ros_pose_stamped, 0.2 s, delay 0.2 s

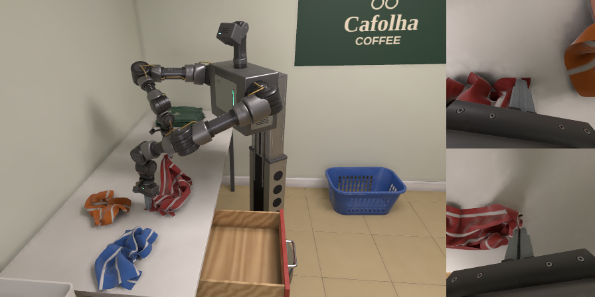R 384 -191 941, 1 0 -100, -43 -90 0, 2. L 584 26 816, 12 7 -99, 48 -88 0, 0. Base. Camera 780 1253 1723, -39 -80 -46, -89 46 -4
right_pose: {position: {x: 0.3842, y: -0.1906, z: 0.9413}, orientation: {x: -0.976, y: 0.219, z: -0.003, w: 0.001}}
right_gripper: {position: 0.0022}
left_pose: {position: {x: 0.5838, y: 0.0257, z: 0.8156}, orientation: {x: -0.967, y: -0.245, z: -0.068, w: 0.019}}
left_gripper: {position: 0.0000}
base: {forward: 0.0000, left: 0.0000, turn_left: 0.000}

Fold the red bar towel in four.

right_pose: {position: {x: 0.3852, y: -0.1903, z: 0.9410}, orientation: {x: -0.976, y: 0.218, z: -0.002, w: 0.001}}
right_gripper: {position: 0.0003}
left_pose: {position: {x: 0.6125, y: 0.0100, z: 0.8121}, orientation: {x: -0.973, y: -0.201, z: -0.107, w: 0.022}}
left_gripper: {position: 0.0033}
base: {forward: 0.0003, left: 0.0000, turn_left: 0.000}
